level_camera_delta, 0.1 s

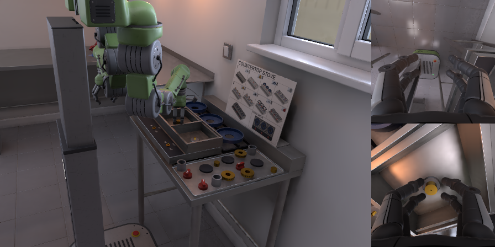R -4 661 1409, 0 100 -1, 0 -1 -100, 34, tips 18 -25 146, 18 25 147, -18 24 147, -18 -25 146. L -403 608 1523, 0 100 0, 88 0 48, 60, tips 18 38 147, 18 -38 146, -18 -38 146, -18 38 146. Base. Camera 728, 2 43 90, 100 -5 0

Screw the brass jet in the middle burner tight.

R497501494500443500499t500500500i500500500m500501500r500499500 L500500500500500500501t500500500i500499501m500499501r500501501 B500500500
